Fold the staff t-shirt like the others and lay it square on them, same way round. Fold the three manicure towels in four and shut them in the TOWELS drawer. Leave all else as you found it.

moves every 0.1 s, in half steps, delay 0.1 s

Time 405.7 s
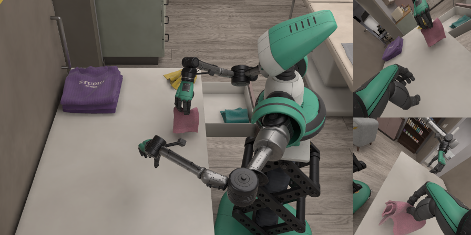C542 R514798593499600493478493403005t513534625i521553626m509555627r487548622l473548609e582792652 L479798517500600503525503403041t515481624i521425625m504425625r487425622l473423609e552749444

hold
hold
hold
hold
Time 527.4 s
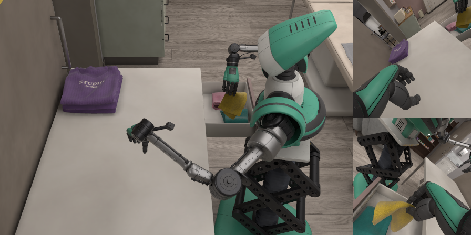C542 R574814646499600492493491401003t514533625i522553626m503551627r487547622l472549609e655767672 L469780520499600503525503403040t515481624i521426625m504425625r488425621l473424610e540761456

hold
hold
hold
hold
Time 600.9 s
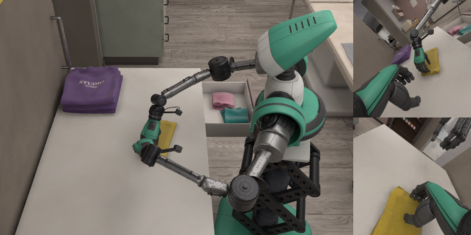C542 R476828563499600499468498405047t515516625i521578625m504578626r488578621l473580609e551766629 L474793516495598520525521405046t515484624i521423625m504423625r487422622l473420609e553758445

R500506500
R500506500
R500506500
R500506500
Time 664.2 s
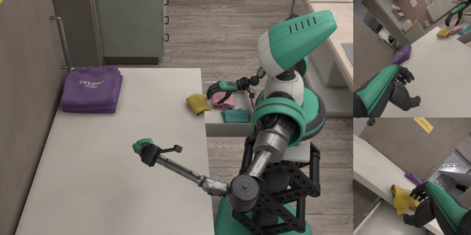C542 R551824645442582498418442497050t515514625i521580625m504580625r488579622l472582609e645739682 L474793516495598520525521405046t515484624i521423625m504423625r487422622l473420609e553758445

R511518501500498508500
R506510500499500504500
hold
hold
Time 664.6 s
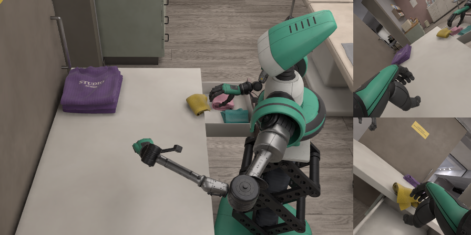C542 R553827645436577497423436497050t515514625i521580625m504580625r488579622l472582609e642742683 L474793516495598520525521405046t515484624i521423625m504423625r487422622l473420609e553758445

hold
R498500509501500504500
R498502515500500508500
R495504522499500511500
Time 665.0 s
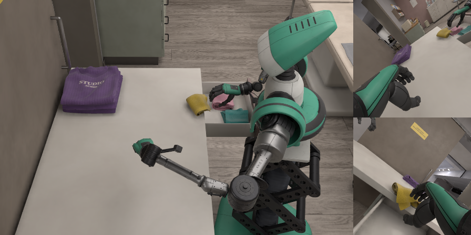C542 R553827646434575497425434497050t515514625i521580625m504580625r488579622l472582609e642742683 L474793516495598520525521405046t515484624i521423625m504423625r487422622l473420609e553758445

R490504525499502513500
R486504526500502515500
R485504522500502516500
R482502517501502512500
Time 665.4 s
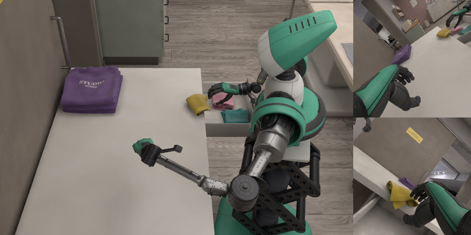C542 R551828652427569498431427498050t515514625i521580625m504580625r488579622l472582609e640745684 L474793516495598520525521405046t515484624i521423625m504423625r487422622l473420609e553758445

R480502511500500508500
R475500508
R475498506500500502500
R472498503
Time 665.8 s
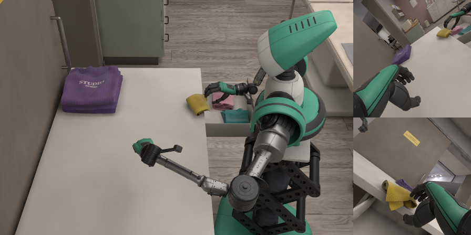C542 R546828654424565498435424498050t515514625i521580625m504580625r488579622l472582609e637749684 L474793516495598520525521405046t515484624i521423625m504423625r487422622l473420609e553758445

R471498499
R474496496
R481496497
R489498499
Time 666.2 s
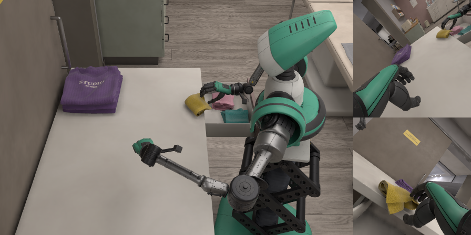C542 R540828654424564498436423498050t515514625i521580625m504580625r488579622l472582609e635750685 L474793516495598520525521405046t515484624i521423625m504423625r487422622l473420609e553758445

hold
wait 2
Rt500505500i500495500m500496500r500495500l500494500
hold
Rt500505500i500495500m500495500r500495500l500494500
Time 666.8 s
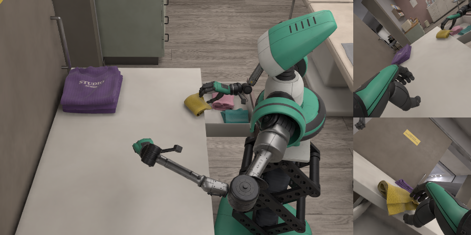C542 R539828654424564498436424498046t515517625i521577625m504578625r488577622l472579609e634751685 L474793516495598520525521405046t515484624i521423625m504423625r487422622l473420609e553758445

Rt500504500i500495500m500496500r500494500l500494500
Rt500504500m500496500r500494500l500494500
Rt500504500i500496500m500496500r500494500l500494500
Rt500505500i500496500m500496500r500494500l500495500
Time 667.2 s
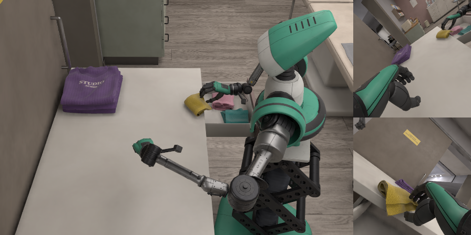C542 R539828654424564498436424498035t515522625i521572625m504572625r488570622l472571609e634751685 L474793516495598520525521405046t515484624i521423625m504423625r487422622l473420609e553758445

Rt500505500i500496500m500496500r500494500l500495500
Rt499505500i500496500m500496500r500494500l500495500
Rt499505499i500496500m500496500r500494500l500495500
Rt500505499i500496500m500496500r500494500l500495500
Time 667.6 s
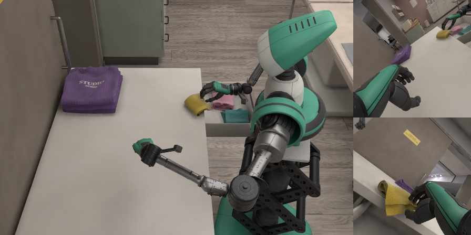C542 R539828654424564498436424498025t515527625i521567625m504567625r488562622l472565609e634751685 L474793516495598520525521405046t515484624i521423625m504423625r487422622l473420609e553758445

Rt500505500i500496500m500496500r500494500l500495500
Ri500495500m500496500r500494499l500495500
Rt500503500i500495500m500496500r500494499l500495500
Rt500504500i500495500m500496500r500494500l501495500
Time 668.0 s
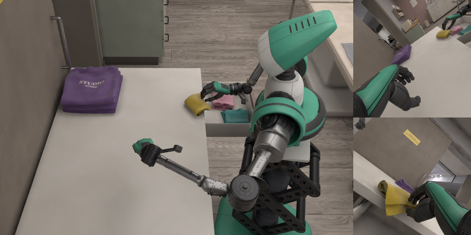C542 R539828654424564498436424498014t515533624i521562625m504562625r488555622l472559609e634751685 L474793516495598520525521405046t515484624i521423625m504423625r487422622l473420609e553758445

Rt500505500i500495500m500496500l501495500
Ri500495500m500496500r500495500l500495500
Rt500505500i500495500m500496500l500495500
Rt500505500i500494500m500495500l500496500
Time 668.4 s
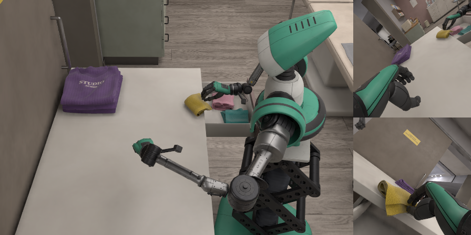C542 R539828654424564498436424498004t515537624i521556626m504557625r488549622l472552609e634751685 L474793516495598520525521405046t515484624i521423625m504423625r487422622l473420609e553758445

Rt500505500i500494500m500495500
Rt500505500i500494499m500495500
Rt500506500i500494498m500495500
Rm500495500
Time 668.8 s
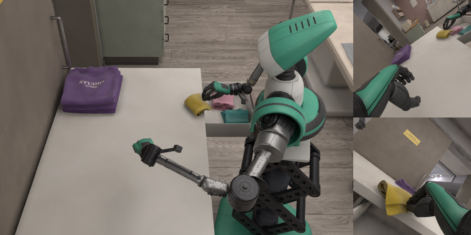C542 R539828654424564498436424498000t515541625i522551626m504551625r488547622l472549609e634751685 L474793516495598520525521405046t515484624i521423625m504423625r487422622l473420609e553758445

Rt501507498m500499500
Rt502521492i498488495m500495497
Rt504535484i496480491m501491495
Rt506543475i495474487m501488493
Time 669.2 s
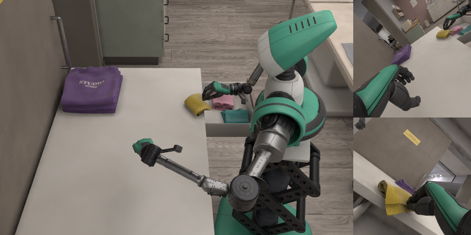C542 R539828654424564498436424498000t514545625i523550626m504550625r488547622l472549609e634751685 L474793516495598520525521405046t515484624i521423625m504423625r487422622l473420609e553758445

hold
R502500500t506535480i496479489m500490494r500502501l499502501
R505498497500502502500t504510494i499499499m499505499r499509501l497510502
R511496495t502478501i501520501m499527502r499526502l498527501
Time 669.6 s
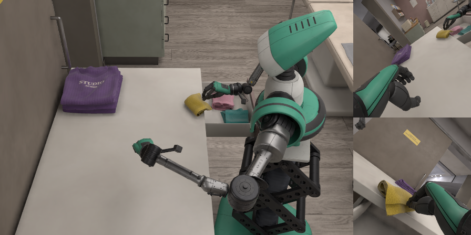C542 R540828654423564498436423498000t513549623i522549625m503550625r488548622l472550610e634751685 L474793516495598520525521405046t515484624i521423625m504423625r487422622l473420609e553758445

R515496494499502502500t503467502i501531501m500531501r499528500l500529500
R517496494499504502500i500525501m501522500r501520499
R516496492500504502500t500478500i498516499m501510498r501509498l501511498
R516498492501502504500r501507499l502505499
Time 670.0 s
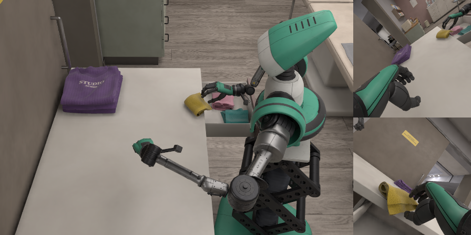C542 R543827652422563500437422500044t516520625i523578627m503580626r487577622l471580610e635750684 L474793516495598520525521405046t515484624i521423625m504423625r487422622l473420609e553758445

R517500494499502504500
R515500494
R513500493
R512502491
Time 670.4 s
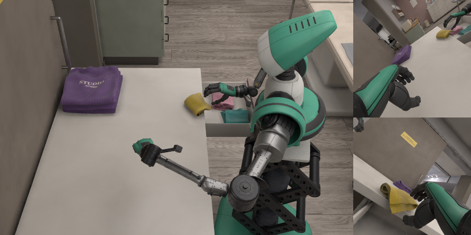C542 R546827651421561501439421501055t515512624i521582626m504582625r488582622l472584610e635751684 L474793516495598520525521405046t515484624i521423625m504423625r487422622l473420609e553758445

R512504489
R512506489
R512508489
R509510487
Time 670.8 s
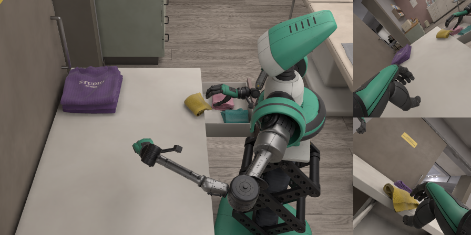C542 R548828649421561501439421501055t515512624i521582626m504582625r488582622l473584610e635751684 L474793516495598520525521405046t515484624i521423625m504423625r487422622l473420609e553758445

R509510485
R507512486
R506514484
R507512486
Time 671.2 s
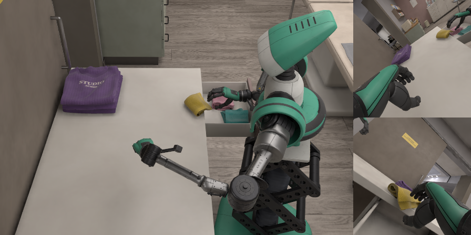C542 R550831646421561501439421500055t515512624i521582626m504582625r488582622l473584610e634753684 L474793516495598520525521405046t515484624i521423625m504423625r487422622l473420609e553758445

R505510488
R502508493
hold
hold
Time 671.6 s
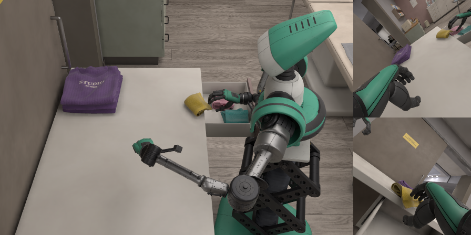C542 R551833644421561501439421500055t515512624i521582626m504582625r488582622l473584610e632756684 L474793516495598520525521405046t515484624i521423625m504423625r487422622l473420609e553758445

hold
R498498499t500496500i500504500m500504500r500504500l500504500
R495496497t500490500i500510500m500510500r500510500l500509498
R491496498t500489500i500510500m500510500r500511500l500509497
R489496497m500507500l500506498
R487496497l500502499
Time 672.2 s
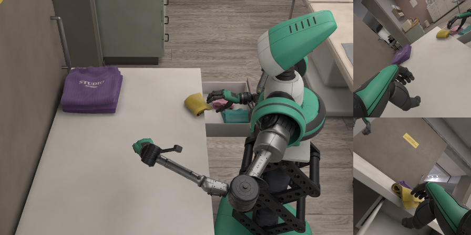C542 R550832643421562501438421500072t515504625i521591626m504591625r488591622l472592608e632756684 L474793516495598520525521405046t515484624i521423625m504423625r487422622l473420609e553758445

R487494497l500501500
R487494497
R487496497
R487496499e488500501
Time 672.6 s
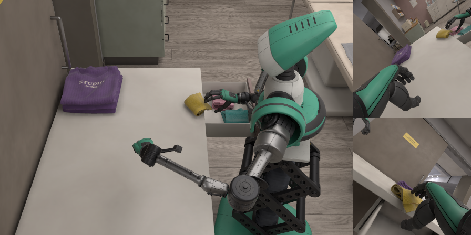C542 R547831643421562501438421500078t515500624i521593626m504593625r488594622l472595607e632757684 L474793516495598520525521405046t515484624i521423625m504423625r487422622l473420609e553758445

R487498499
R487496499i500501500
R487500497
R485498498
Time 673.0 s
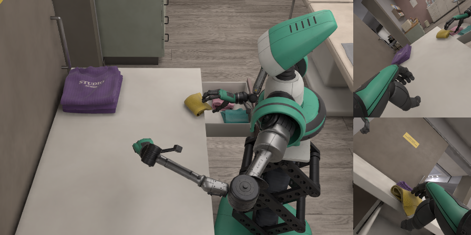C542 R544831642421562501438421501078t515500624i521593626m504593625r488594622l472595607e630757684 L474793516495598520525521405046t515484624i521423625m504423625r487422622l473420609e553758445

R484498500
R486498502
R488498501
R492498500
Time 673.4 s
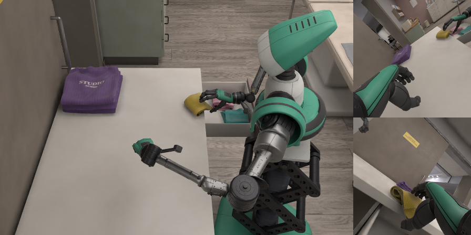C542 R541831642421562501438421501078t515500624i521593626m504593625r488594622l472595607e628758684 L474793516495598520525521405046t515484624i521423625m504423625r487422622l473420609e553758445

R494496500
R496494499
R496490499
R498486500
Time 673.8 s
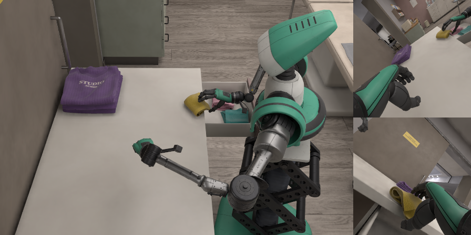C542 R540830642421562501438421501078t515500624i521593626m504593625r488594622l472595607e628758685 L474793516495598520525521405046t515484624i521423625m504423625r487422622l473420609e553758445

R498484500
R498484500
R500484500
R500484500
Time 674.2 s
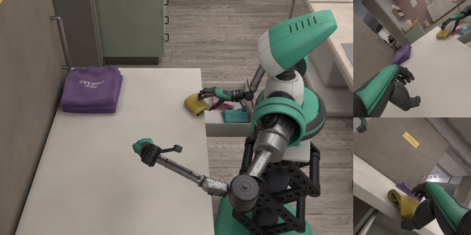C542 R539827642421562501438421501078t515500624i521593626m504593625r488594622l472595607e629756685 L474793516495598520525521405046t515484624i521423625m504423625r487422622l473420609e553758445

R500486500
R500486502
R502486500
R502486500
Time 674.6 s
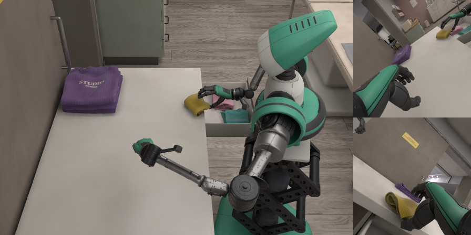C542 R539824642421562501438421501078t515500624i521593626m504593625r488594622l472595607e631754685 L474793516495598520525521405046t515484624i521423625m504423625r487422622l473420609e553758445

R502486501
R502486501
R504488499
R504490499
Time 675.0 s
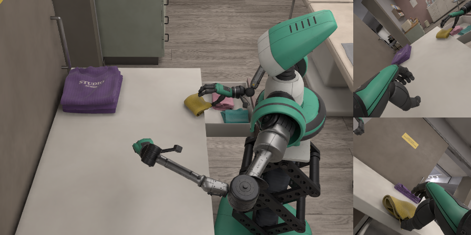C542 R539821642421562501438421501078t515500624i521593626m504593625r488594622l472595607e633752685 L474793516495598520525521405046t515484624i521423625m504423625r487422622l473420609e553758445

R502492500
hold
hold
hold
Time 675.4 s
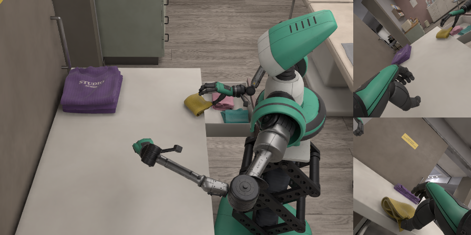C542 R540819642421562501438421501078t515500624i521593626m504593625r488594622l472595607e634751685 L474793516495598520525521405046t515484624i521423625m504423625r487422622l473420609e553758445

R502502501t500505500i500497500m500495500r500495500l500496502
R504504501
R504504499t500505500i500497500m500495500r500495500l500496501
R502504500t500505500i500497500m500495500r500495500l500495501
R502504500i500497500m500495500r500495500l500493501
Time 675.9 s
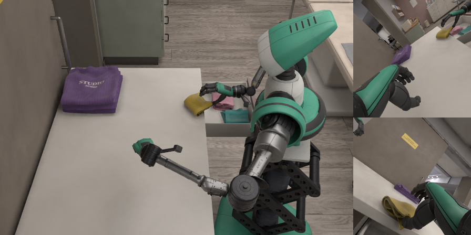C542 R540820642421562501438421501069t515505624i521590626m504588625r488589622l472590609e634751685 L474793516495598520525521405046t515484624i521423625m504423625r487422622l473420609e553758445

R504504499t500504500i500497500m500495500r500495500l500494500
R504504499t500504500i500496500m500495500r500495500l500495500
R504504499t500504500m500495500r500495500l500496500
R502504500t500504500i500496500m500495500r500495500l500495500
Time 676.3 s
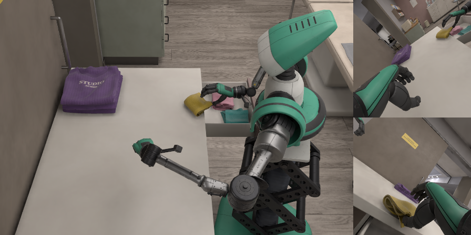C542 R541821642421562501438421501059t515510624i521586626m504581625r488582622l472582609e634751685 L474793516495598520525521405046t515484624i521423625m504423625r487422622l473420609e553758445

R502504501t500504500i500496500m500495500r500495500l500495500
R502504501t500504500i500496500m500495500r500495500l500495500
R504504501t500504500i500496500m500495500r500495500l500495500
R504506499t500504500i500495500m500495500r500495500l500495500
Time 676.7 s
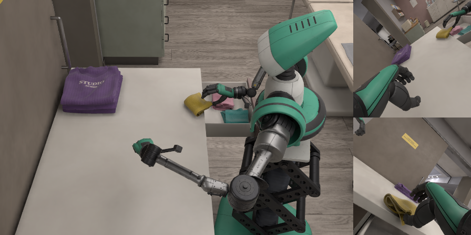C542 R542822642421562501438421501049t515514624i521581626m504575625r488576622l472576609e634752685 L474793516495598520525521405046t515484624i521423625m504423625r487422622l473420609e553758445

R504506499t500504500i500495500m500495500r500495500l500495500
R502504500t500505500i500495500m500495500r500495500l500495500
R502504500t500505500i500494500m500495500r500495500l500495500
R504504501t500505500i500494500m500495500r500495500l500495500
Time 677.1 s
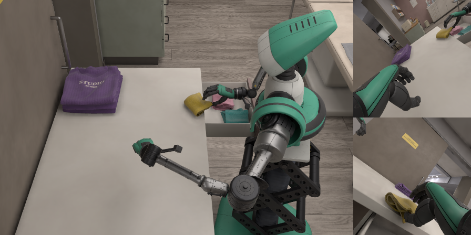C542 R542823642421561501439421501037t515520624i521575626m504569625r488569622l472569609e633752685 L474793516495598520525521405046t515484624i521423625m504423625r487422622l473420609e553758445

R504504501t500505500i500494500m500495500r500495500l500495500
R504504499t500505500i500494500m500495500r500495500l500495500
R504504499t500505500i500494500m500495500r500495500l500495500
R504506499t500505500i500494500m500495500r500495500l500495500
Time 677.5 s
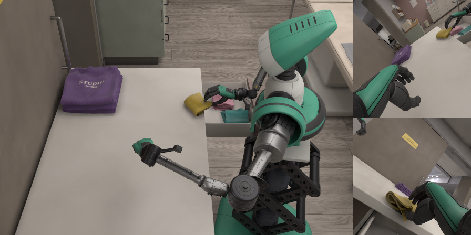C542 R543824642421562501438421501024t515525625i521567626m504563625r488563622l472563609e633753685 L474793516495598520525521405046t515484624i521423625m504423625r487422622l473420609e553758445

Rt500505500i500493500m500495500r500495500l501494500
R502504500t500505500i500493500m500495500r500495500l501494500
R502504501t500506500i500493500m500494500r500495500l500494500
R504504501t500506500i500493500m500494500r500495500l500495500
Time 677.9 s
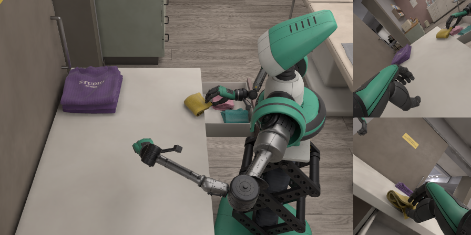C542 R544825642421562501438421501011t515531625i521559626m504556626r488557622l473556609e633753685 L474793516495598520525521405046t515484624i521423625m504423625r487422622l473420609e553758445

R504504499t500506500i500493500m500494500r500495500l500495500
R504504499t500506500i500492499m500494500r500495500l500495500
R502504500t500508499i500491498m500494499r500495500
Rt501512496i500491497m501495497r500495500
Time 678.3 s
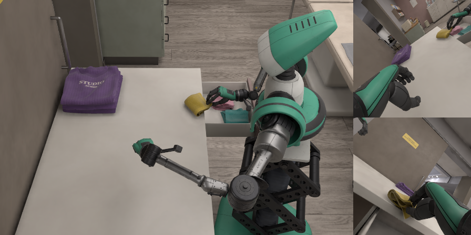C542 R544826642421561501439421501004t515533626i521553627m504552627r488551622l472550610e632754685 L474793516495598520525521405046t515484624i521423625m504423625r487422622l473420609e553758445

Rt503529488i498483493m501490494
Rt505543479i497477489m502486492
Rt506547475i496476488m501484492
Rt506546475
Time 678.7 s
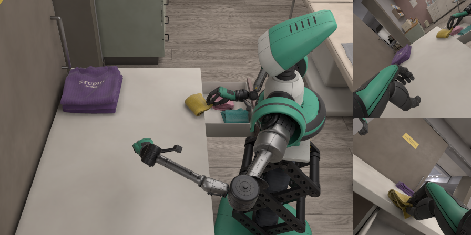C542 R544827642421562501438421501001t515534625i522550626m501552627r488547622l472548609e632754685 L474793516495598520525521405046t515484624i521423625m504423625r487422622l473420609e553758445

Ri496475487
Rm501483491
hold
R500498500
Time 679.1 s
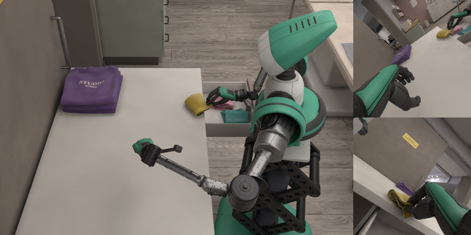C542 R544827642421562501438421501001t515535625i522551626m503553628r488546622l472548609e632754685 L474793516495598520525521405046t515484624i521423625m504423625r487422622l473420609e553758445

R492490502499500496500
R480478503500500492500
R468464504501500487500
R458456505502502483500m504484491
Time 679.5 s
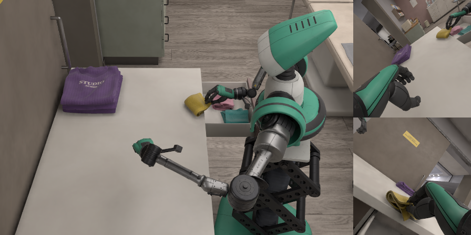C542 R542824643424565500435424501000t516538625i522552626m502551627r488546622l472548609e633752685 L474793516495598520525521405046t515484624i521423625m504423625r487422622l473420609e553758445

R453452504501502481500
R455450501499500482500
R454450499500500484500
R452450498500500484500
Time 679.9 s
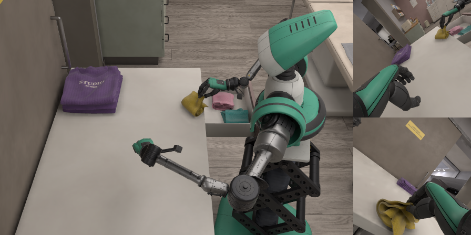C542 R532814643433575501425433501000t516538625i522552626m503551627r488546622l472548609e637747684 L474793516495598520525521405046t515484624i521423625m504423625r487422622l473420609e553758445

R450452496500500484500
R448454497500500485500
R447456495500500485500
R447456493500502485500
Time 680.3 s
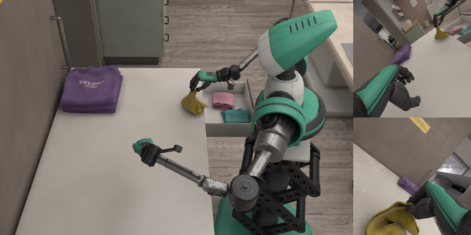C542 R522805642442582501418442501000t516538625i522552626m503550627r488546622l472548609e635746685 L474793516495598520525521405046t515484624i521423625m504423625r487422622l473420609e553758445

R446456491500502485500
R448456491500500485500
R453456485500500485500
R456456482500502485500
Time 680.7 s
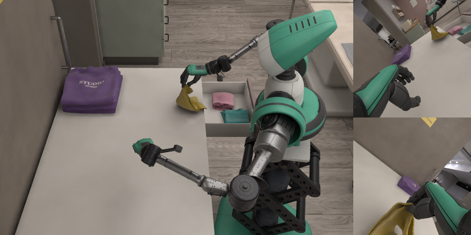C542 R511796640452588501412452501000t516537625i522552626m503550627r488546622l472548609e626748686 L474793516495598520525521405046t515484624i521423625m504423625r487422622l473420609e553758445

R462456479501500487500
R467456475499500490500
R470456471500500492500e448494497
R471454468e447488495
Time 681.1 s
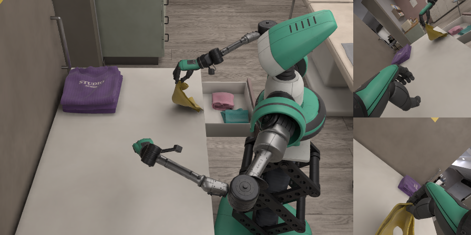C542 R503787635460592500408460501000t516537625i522552626m503550627r488546622l472548609e614749686 L474793516495598520525521405046t515484624i521423625m504423625r487422622l473420609e553758445

R471454466499500496500
R470454464499500496500
R470452462
R471454460501500498500
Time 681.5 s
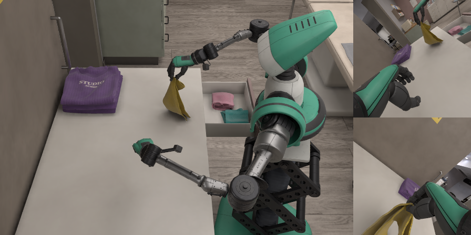C542 R497777628462593500407462501000t516537625i522552626m503550626r488546622l472548609e603747684 L474793516495598520525521405046t515484624i521423625m504423625r487422622l473420609e553758445

R473456457501502496500
R476458455
R478460454500500498500
R478462454
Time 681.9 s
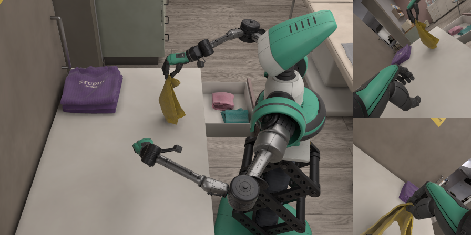C542 R491768619465594501406465501000t516537625i522552626m503550626r488546622l472548609e590745680 L474793516495598520525521405046t515484624i521423625m504423625r487422622l473420609e553758445

R482462453500500498500
R485464450e453474471
R487466448e455476470
R490468445e457480468
